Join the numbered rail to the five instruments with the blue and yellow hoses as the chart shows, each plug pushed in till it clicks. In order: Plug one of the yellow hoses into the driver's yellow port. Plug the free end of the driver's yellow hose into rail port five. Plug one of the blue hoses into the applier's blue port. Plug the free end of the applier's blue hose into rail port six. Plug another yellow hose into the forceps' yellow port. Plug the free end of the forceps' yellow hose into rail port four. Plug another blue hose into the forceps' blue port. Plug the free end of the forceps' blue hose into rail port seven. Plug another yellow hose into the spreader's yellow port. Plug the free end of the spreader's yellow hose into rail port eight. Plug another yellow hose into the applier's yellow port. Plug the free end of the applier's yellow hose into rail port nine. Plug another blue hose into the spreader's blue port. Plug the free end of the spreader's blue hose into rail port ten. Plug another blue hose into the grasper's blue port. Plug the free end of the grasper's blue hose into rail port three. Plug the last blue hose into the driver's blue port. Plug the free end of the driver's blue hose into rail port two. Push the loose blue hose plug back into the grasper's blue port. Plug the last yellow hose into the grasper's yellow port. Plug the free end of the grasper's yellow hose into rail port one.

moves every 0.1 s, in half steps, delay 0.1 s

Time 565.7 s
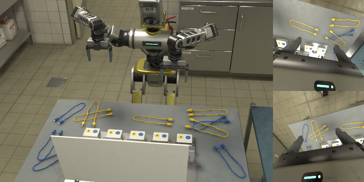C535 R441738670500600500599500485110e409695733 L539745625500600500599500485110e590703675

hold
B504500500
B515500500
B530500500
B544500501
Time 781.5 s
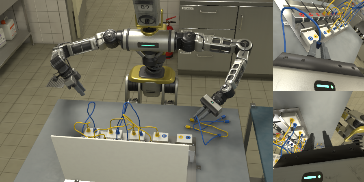C535 R420762628548588502497499600028e383736695 L562783586421543456444480580015e636729666

L454528445462504505500
L463522459472502503500
L477516476485502502500
L488514489
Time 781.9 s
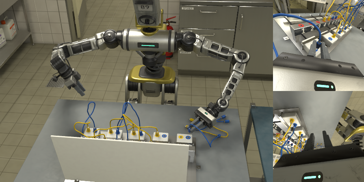C535 R420762628548588502497499600028e383736695 L553789576419529449447499585015e630739657

L497512497
L498508499
hold
hold
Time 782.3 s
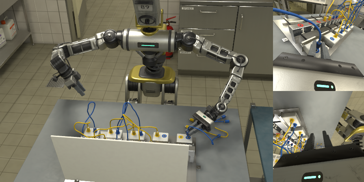C535 R420762628548588502497499600028e383736695 L552791575419528449447500585015e630741657

hold
hold
hold
hold
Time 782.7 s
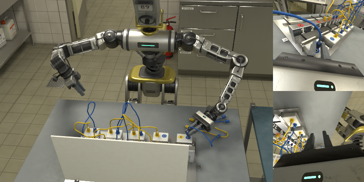C535 R420762628548588502497499600028e383736695 L552791575419528449447500585015e630741656

hold
L502500501
L504504501
L504506501
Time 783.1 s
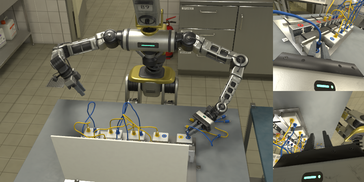C535 R420762628548588502497499600028e383736695 L553791575419528449447500585015e630741657

L501508498
L500510500
L500512500
L500510500
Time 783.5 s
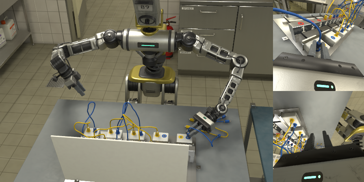C535 R420762628548588502497499600028e383736695 L553793575418528449447500585015e629742656

L502512501
L502516501
L501518502
L501520502
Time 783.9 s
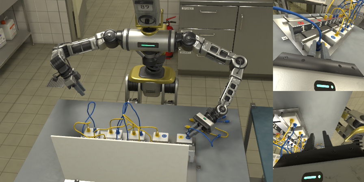C535 R420762628548588502497499600028e383736695 L553794575418527449447500585015e629743656

L501524502
L501528502
L503530503
L503532503
